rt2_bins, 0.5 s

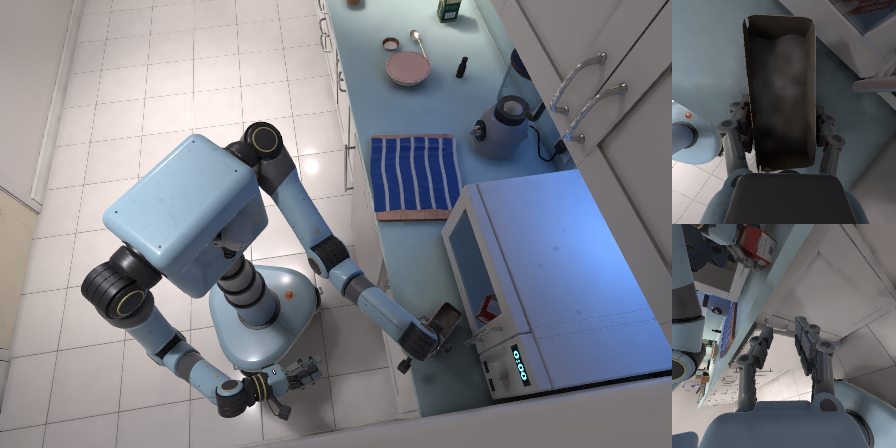R 453 -90 34, 48 80 -36, 29 -54 -79, 30. L 666 166 29, 16 41 -90, 98 -18 9, 72. Camera 592 -164 1147, -28 36 -89, 81 59 -2

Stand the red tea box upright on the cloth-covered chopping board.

0 128 128 128 128 128 128 181 128 128 128 128 128 128 101
